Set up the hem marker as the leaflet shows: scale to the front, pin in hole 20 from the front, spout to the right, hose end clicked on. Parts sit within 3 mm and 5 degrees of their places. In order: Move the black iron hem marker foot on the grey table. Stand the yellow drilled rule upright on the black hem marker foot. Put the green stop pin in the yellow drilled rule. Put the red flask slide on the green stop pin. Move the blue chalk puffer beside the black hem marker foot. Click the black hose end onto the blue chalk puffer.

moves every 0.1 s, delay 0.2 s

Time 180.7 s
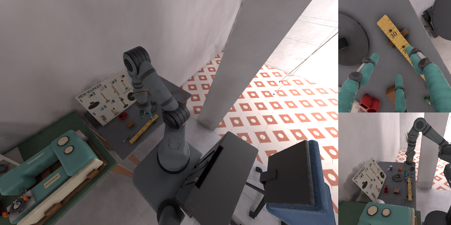C555 R455698374495600505589506455066e468567362

R494504479494469505500
R495503480494469506500
R495502480494469506500
R497501480495469506500
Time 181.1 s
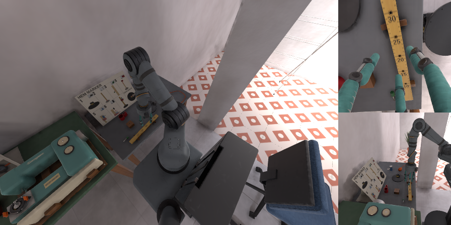C555 R452700365489599492599512501066e466568364

R498501484496476505500
R500500493498489503500
hold
R500500500
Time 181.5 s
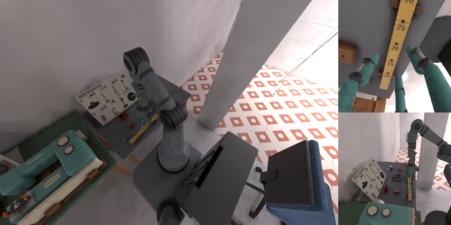C555 R451700357486597481590521537066e466569366

hold
hold
R496515494
R492528489499500500496
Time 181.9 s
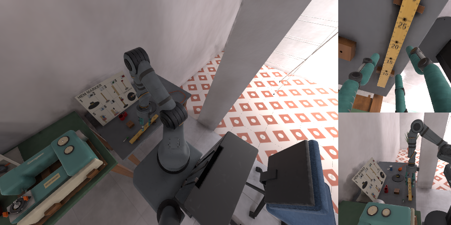C555 R451700357485597481590521538066e466569366

R493529489
R495522494
R498512498
hold
